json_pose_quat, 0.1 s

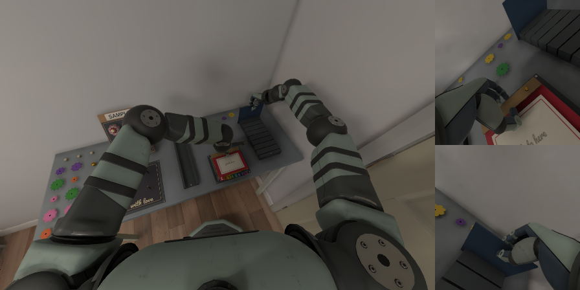R 708 -253 108, 1 21 -98, 99 12 4, 4, tips 13 31 105, 20 47 106, 5 48 105, -8 34 55. L 483 -86 42, -19 -23 -95, -94 -23 24, 12, tips 15 -21 91, 15 -54 91, 5 -37 57, -9 -35 50. Base. Head -6 57. Camera 125 -9 686, 53 -5 -84, -10 -99 0
{"right": {"position": [0.708, -0.253, 0.108], "rotation": [0.065, -0.657, -0.747, -0.084], "gripper": 0.004, "thumb": [0.013, 0.031, 0.105], "index": [0.020, 0.047, 0.106], "middle": [0.005, 0.048, 0.105], "ring": [-0.008, 0.034, 0.055]}, "left": {"position": [0.483, -0.086, 0.042], "rotation": [0.150, 0.785, -0.601, -0.003], "gripper": 0.012, "thumb": [0.015, -0.021, 0.091], "index": [0.015, -0.054, 0.091], "middle": [0.005, -0.037, 0.057], "ring": [-0.009, -0.035, 0.050]}, "base": [0.000, 0.000, 0.000], "head": [-0.101, 1.002]}

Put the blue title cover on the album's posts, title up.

{"right": {"position": [0.706, -0.253, 0.105], "rotation": [0.069, -0.657, -0.746, -0.077], "gripper": 0.000, "thumb": [0.013, 0.032, 0.105], "index": [0.020, 0.041, 0.106], "middle": [0.005, 0.043, 0.105], "ring": [-0.009, 0.033, 0.055]}, "left": {"position": [0.482, -0.084, 0.049], "rotation": [0.150, 0.785, -0.601, -0.004], "gripper": 0.021, "thumb": [0.014, -0.017, 0.091], "index": [0.013, -0.065, 0.091], "middle": [0.005, -0.036, 0.060], "ring": [-0.009, -0.034, 0.053]}}
